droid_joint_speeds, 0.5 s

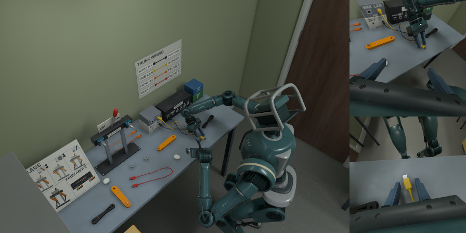R joints 78 29 -94 66 -67 104 -131, 438 -177 22, -62 11 -78, 18 98 -1, 38. L joints 35 35 -36 134 -124 78 2, 400 41 146, 40 -65 -64, -88 -46 -8, 110. Torso joints 294. Base. Camera 114 1048 1443, 28 -66 -70, -92 -38 -1

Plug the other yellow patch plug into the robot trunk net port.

[-0.03, -0.01, -0.01, -0.03, -0.01, -0.01, -0.03, 1.00, 0.00, 0.00, 0.00, 0.00, 0.00, 0.00, 0.00, 0.00, 0.000, 0.000, 0.000, 0.000]
